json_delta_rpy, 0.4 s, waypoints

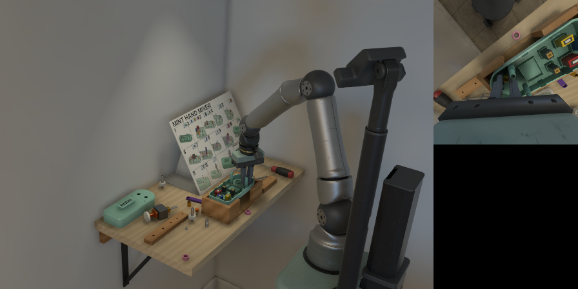R 453 -179 84, 0 -1 -100, 51 86 0, 13. Base. Camera -376 1331 1080, 48 -75 -44, -83 -55 4

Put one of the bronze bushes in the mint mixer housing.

{"arm": {"position": {"x": 0.7, "y": 0.5, "z": -0.2}, "grip": 0.25}, "base": {"forward": 0.0, "left": -0.1, "turn_left": 0.0}}
